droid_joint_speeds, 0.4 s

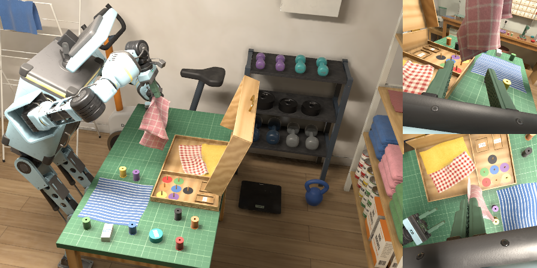R joints 143 23 -80 90 96 -101 68, 518 -87 420, 37 2 -93, 0 -100 -2, 1. L joints 61 53 -51 119 -63 22 -56, 472 76 183, 31 -95 -10, -95 -31 -1, 49. Torso joints 428. Base. Camera 916 -1549 1280, -11 81 -57, 98 17 4

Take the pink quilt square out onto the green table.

[-0.06, 0.08, 0.07, 0.02, 0.05, 0.11, -0.53, 1.00, 0.00, 0.00, 0.00, 0.00, 0.00, 0.00, 0.00, 0.55, -0.001, 0.000, 0.000, 0.000]
